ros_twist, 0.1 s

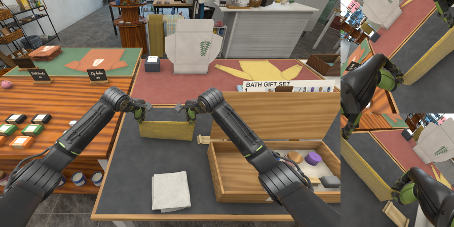R 607 -89 131, 2 0 -100, 97 26 2, 0, tips 16 30 124, 23 46 124, 6 45 124, -10 43 56, -22 41 51. L 611 131 133, 2 -1 -100, -97 26 -2, 0, tips 16 -31 124, 23 -45 124, 6 -43 123, -10 -43 56, -22 -42 51. Base. Head 0 43. Camera 109 0 638, 73 0 -68, 0 -100 0

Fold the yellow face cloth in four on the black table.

right_twist: {linear: {x: -0.069, y: -0.001, z: -0.092}, angular: {x: 0.00, y: -0.31, z: 0.00}}
right_gripper: {position: 0.000}
right_thumb: {thumb_x: 0.000, thumb_y: 0.000, thumb_z: 0.000}
right_index: {index_x: 0.000, index_y: 0.000, index_z: 0.000}
right_middle: {middle_x: 0.000, middle_y: 0.000, middle_z: 0.000}
right_ring: {ring_x: 0.000, ring_y: 0.000, ring_z: 0.000}
right_little: {little_x: 0.000, little_y: 0.000, little_z: 0.000}
left_twist: {linear: {x: -0.068, y: -0.002, z: -0.097}, angular: {x: -0.01, y: -0.27, z: 0.00}}
left_gripper: {position: 0.000}
left_thumb: {thumb_x: 0.000, thumb_y: 0.000, thumb_z: 0.000}
left_index: {index_x: 0.000, index_y: 0.000, index_z: 0.000}
left_middle: {middle_x: 0.000, middle_y: 0.000, middle_z: 0.000}
left_ring: {ring_x: 0.000, ring_y: 0.000, ring_z: 0.000}
left_little: {little_x: 0.000, little_y: 0.000, little_z: 0.000}
cmd_vel: {linear: {x: 0.000, y: 0.000}, angular: {z: 0.00}}
head: {pan: 0.00, tilt: 0.00}
